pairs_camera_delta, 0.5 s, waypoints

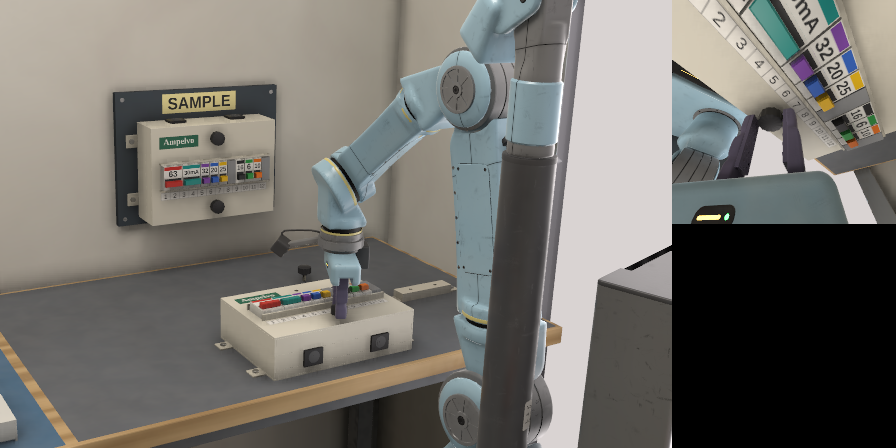R 4 120 1473, -4 96 28, -11 -29 95, 29. Base. Camera 621, 4 -96 -28

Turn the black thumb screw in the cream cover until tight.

position x=-11 y=+2 z=-8 rotation rx=+2.2 ry=-56.8 rz=-16.7 | base forward=+0 left=+0 turn_left=+0.0
